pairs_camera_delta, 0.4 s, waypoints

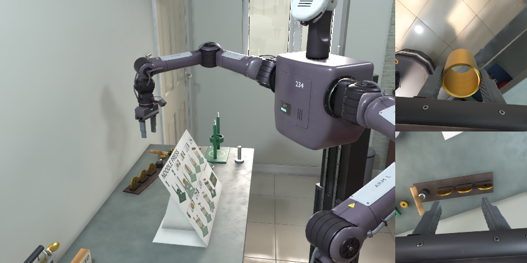R -210 4 1588, 3 93 35, -45 33 -83, 63. L 248 450 742, 3 93 36, -88 19 -43, 54. Base. Camera 809, -3 -93 -36

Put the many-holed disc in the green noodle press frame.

R: position x=+0 y=+0 z=+0 rotation rx=+0.0 ry=+0.0 rz=+0.0 | L: position x=+0 y=-1 z=-1 grip=-10 | base forward=+0 left=-4 turn_left=+2.9
